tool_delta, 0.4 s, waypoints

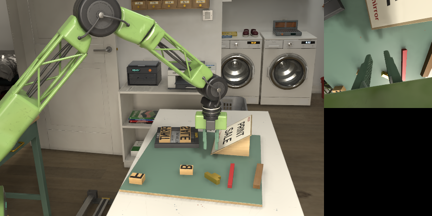R 161 586 1206, 0 100 1, 98 0 -17, 30. Base. Camera 651, -1 33 94, 100 3 0

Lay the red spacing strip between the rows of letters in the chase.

R419562513499499507500
